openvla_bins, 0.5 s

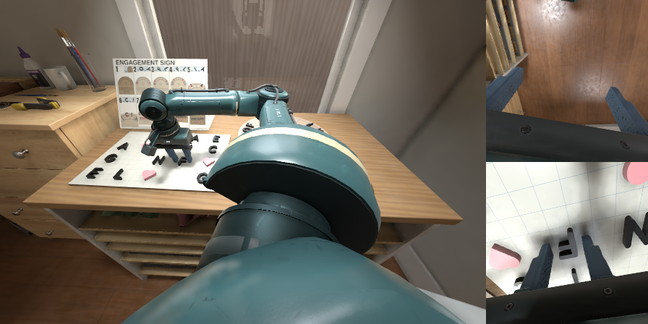R -210 -12 560, 3 62 79, -100 -2 5, 40. L -386 138 -70, 0 76 65, -31 61 -73, 110. Base. Head -72 40. Camera 1196, 0 -76 -64

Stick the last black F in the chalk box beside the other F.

128 128 128 128 128 128 0 128 128 128 128 128 128 255 128 128 128 128 128
